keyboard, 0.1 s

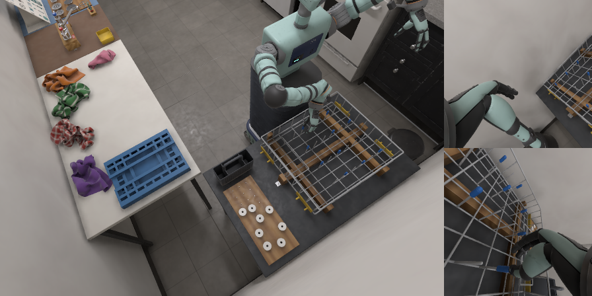R 319 1102 641, -35 94 0, 3 1 -100, 17, tips 6 25 103, 20 55 105, 6 55 105. L 645 735 788, 0 100 0, -52 0 85, 81, tips 13 10 103, 18 -89 104, 3 -90 105. Base. Camera 2101, -9 89 44, 100 10 0

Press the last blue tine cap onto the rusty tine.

R> r6 z13 thumb 2 -6 0 index 0 4 0 middle 0 4 0
